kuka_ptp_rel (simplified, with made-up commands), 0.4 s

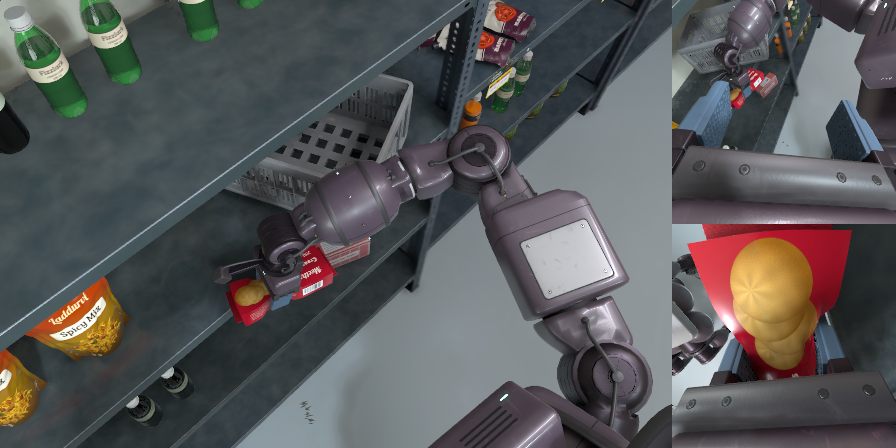R joints 117 50 -91 96 -78 64 -8, 684 -21 441, 6 21 -98, 97 -25 1, 48. L joints 34 98 59 138 -43 54 -4, 333 182 813, 38 -86 -34, -90 -26 -36, 94. Torso joints 153. Camera 266 185 1415, 39 -35 -86, -69 -72 -2

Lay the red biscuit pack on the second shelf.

R: PTP_REL {A1 -2.91, A2 2.96, A3 -3.66, A4 13.67, A5 -8.89, A6 -5.28, A7 9.76}
R: GRIP(42.5)
L: PTP_REL {A1 -0.22, A2 -0.11, A3 -0.27, A4 0.14, A5 -0.12, A6 -0.15, A7 -0.13}
SET_torso({t1 1.1})
